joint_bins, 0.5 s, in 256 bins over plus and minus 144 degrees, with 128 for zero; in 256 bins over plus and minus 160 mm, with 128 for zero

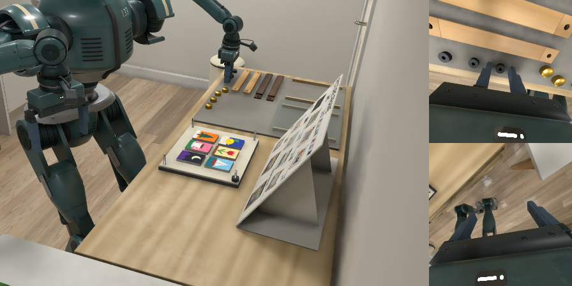R joints 87 76 -69 130 -80 104 -126, 327 -302 975, 0 -1 -100, 0 -100 1, 110. L joints 65 129 -96 118 93 -60 11, 135 559 825, 0 0 -100, 41 -91 0, 36. Torso joints 330. Base. Camera 1136 -782 1504, -53 68 -51, 76 64 7

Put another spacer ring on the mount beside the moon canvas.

128 128 128 128 128 128 128 255 128 128 128 128 128 128 128 0 128 128 128 128
